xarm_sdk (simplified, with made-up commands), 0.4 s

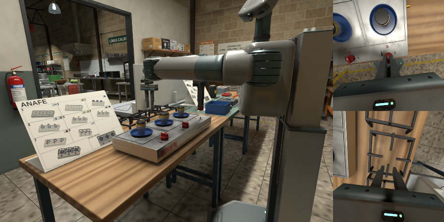R 727 -251 111, 1 0 -100, 98 -22 1, 31. L 338 -141 157, 0 0 -100, -26 -97 0, 11. Base. Camera 166 920 375, 34 -91 -23, -94 -34 -3
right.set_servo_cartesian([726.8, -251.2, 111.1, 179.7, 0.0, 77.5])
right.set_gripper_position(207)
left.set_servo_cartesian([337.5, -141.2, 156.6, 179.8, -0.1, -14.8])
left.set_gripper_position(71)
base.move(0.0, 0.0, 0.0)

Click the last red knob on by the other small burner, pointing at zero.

right.set_servo_cartesian([726.9, -251.1, 111.0, 179.7, 0.1, 77.5])
left.set_servo_cartesian([337.9, -140.8, 114.6, 179.8, -0.1, -14.8])
left.set_gripper_position(0)
base.move(-0.1, 0.1, 0.0)
